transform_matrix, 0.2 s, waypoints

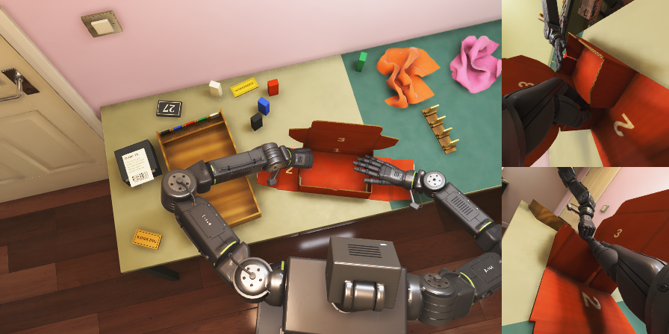R 449 -122 10, 6 56 -82, 28 78 56, 25, tips 46 87 62, 22 121 81, 3 129 86, -14 121 82, -32 105 70. L 485 102 39, 38 -2 -92, 2 100 -1, 0, tips 10 -35 103, 14 -43 105, 6 -38 53, -9 -36 47, -18 -35 43. Base. Camera 0 159 1448, 30 7 -95, 10 -99 -5
right matrix: -0.958 0.281 0.060 0.449 0.265 0.782 0.565 -0.122 0.112 0.557 -0.823 0.010; gripper: 0.025; thumb: 0.046 0.087 0.062; index: 0.022 0.121 0.081; middle: 0.003 0.129 0.086; ring: -0.014 0.121 0.082; little: -0.032 0.105 0.070
left matrix: -0.924 0.022 0.383 0.485 0.017 1.000 -0.016 0.102 -0.383 -0.008 -0.924 0.039; gripper: 0.000; thumb: 0.010 -0.035 0.103; index: 0.014 -0.043 0.105; middle: 0.006 -0.038 0.053; ring: -0.009 -0.036 0.047; little: -0.018 -0.035 0.043
base: 0.000 0.000 0.000

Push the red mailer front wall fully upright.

right matrix: -0.955 0.294 0.040 0.448 0.265 0.784 0.561 -0.122 0.133 0.546 -0.827 0.002; gripper: 0.027; thumb: 0.047 0.087 0.063; index: 0.022 0.120 0.081; ring: -0.014 0.120 0.083; little: -0.034 0.103 0.072
left matrix: -0.930 0.027 0.367 0.485 0.026 1.000 -0.009 0.102 -0.367 0.001 -0.930 0.030; thumb: 0.020 -0.072 0.077; index: 0.024 -0.004 0.073; middle: 0.006 -0.038 0.052; ring: -0.008 -0.034 0.047
base: 0.001 0.000 0.001
